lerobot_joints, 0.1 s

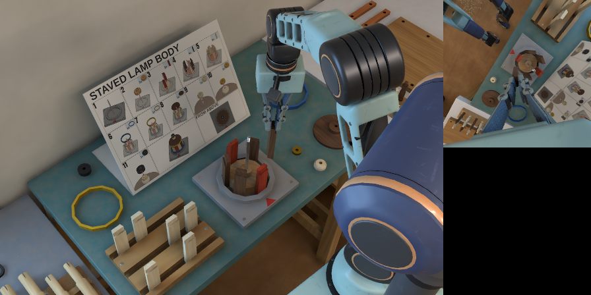R joints -22 16 -44 115 14 55 8, 423 -110 1050, 0 1 -100, 59 80 1, 9. Torso joints 394. Base. Camera -162 518 2028, 48 -39 -78, -62 -78 1
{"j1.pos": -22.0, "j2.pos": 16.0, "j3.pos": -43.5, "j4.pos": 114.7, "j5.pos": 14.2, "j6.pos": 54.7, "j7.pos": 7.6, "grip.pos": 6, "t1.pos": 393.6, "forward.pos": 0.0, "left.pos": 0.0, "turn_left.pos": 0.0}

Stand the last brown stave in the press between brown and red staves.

{"j1.pos": -16.0, "j2.pos": 21.7, "j3.pos": -39.5, "j4.pos": 117.4, "j5.pos": 18.9, "j6.pos": 47.1, "j7.pos": -3.8, "grip.pos": 0, "t1.pos": 393.6, "forward.pos": 0.0, "left.pos": 0.0, "turn_left.pos": 0.0}
